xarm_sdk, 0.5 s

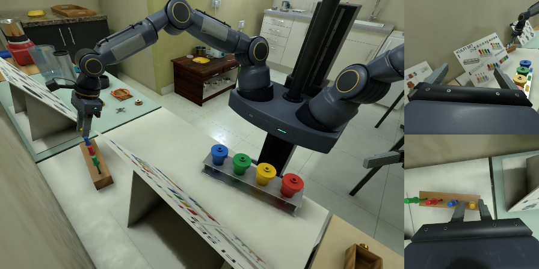R 717 -398 904, 39 -1 -92, -3 -100 0, 32. L 435 340 1079, 82 -57 -7, -56 -75 -35, 110. Base. Camera 830 218 1329, -58 -50 -64, -68 73 5
right.set_servo_cartesian([717.5, -398.0, 903.8, 179.9, -22.8, -1.9])
right.set_gripper_position(244)
left.set_servo_cartesian([435.4, 339.6, 1078.6, -101.4, -68.8, -114.5])
left.set_gripper_position(850)
base.move(0.0, 0.0, 0.0)

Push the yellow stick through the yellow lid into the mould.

right.set_servo_cartesian([717.8, -398.2, 901.5, 179.9, -22.8, -1.9])
right.set_gripper_position(0)
left.set_servo_cartesian([435.2, 339.8, 1078.6, -101.4, -68.8, -114.5])
